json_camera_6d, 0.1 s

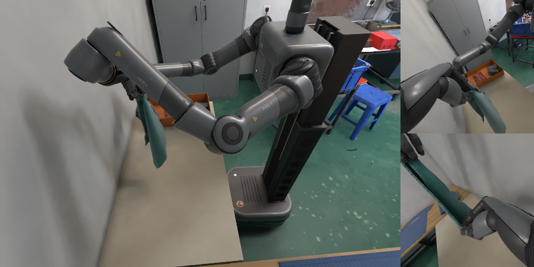R -191 -55 837, 75 65 -10, -64 68 -37, 0, tips 16 35 125, 24 51 125, 6 52 127, -13 47 121. L -202 -126 645, 22 60 77, 11 77 -63, 0, tips 12 -39 123, 24 -49 125, 6 -50 125, -13 -48 121. Base. Camera 780, -4 -70 -71
{"right": {"position": [-0.191, -0.055, 0.837], "rotation": [0.174, -0.340, -0.924, -0.638, 0.676, -0.369], "gripper": 0.000, "thumb": [0.016, 0.035, 0.125], "index": [0.024, 0.051, 0.125], "middle": [0.006, 0.052, 0.127], "ring": [-0.013, 0.047, 0.121]}, "left": {"position": [-0.202, -0.126, 0.645], "rotation": [0.970, -0.220, -0.103, 0.109, 0.772, -0.626], "gripper": 0.000, "thumb": [0.012, -0.039, 0.123], "index": [0.024, -0.049, 0.125], "middle": [0.006, -0.050, 0.125], "ring": [-0.013, -0.048, 0.121]}, "base": [0.000, 0.000, 0.000]}

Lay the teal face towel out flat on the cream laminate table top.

{"right": {"position": [-0.194, -0.069, 0.842], "rotation": [0.206, -0.275, -0.939, -0.685, 0.644, -0.339], "gripper": 0.000, "thumb": [0.021, 0.075, 0.105], "index": [0.022, 0.028, 0.114], "middle": [0.006, 0.038, 0.119], "ring": [-0.013, 0.048, 0.121]}, "left": {"position": [-0.203, -0.118, 0.643], "rotation": [0.950, -0.311, -0.013, 0.238, 0.752, -0.614], "gripper": 0.000, "thumb": [0.021, -0.073, 0.106], "index": [0.022, -0.027, 0.113], "middle": [0.006, -0.038, 0.118], "ring": [-0.013, -0.048, 0.121]}, "base": [0.000, 0.000, 0.000]}
